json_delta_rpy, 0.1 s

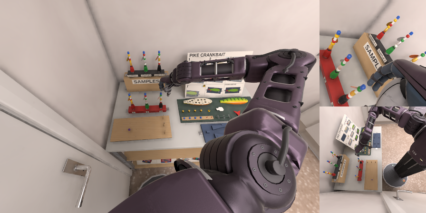R 445 -302 220, 1 0 -100, 100 -1 1, 35, tips 12 15 105, 20 63 106, 6 62 105, -8 34 54, -18 34 48. Base. Head -34 54. Camera 112 -44 668, 49 -33 -81, -56 -83 0

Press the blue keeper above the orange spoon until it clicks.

{"arm": {"position": {"x": -24.1, "y": 2.6, "z": 1.7}, "rotation": {"roll": 0.0, "pitch": -0.2, "yaw": 2.1}, "grip": 0.44}}
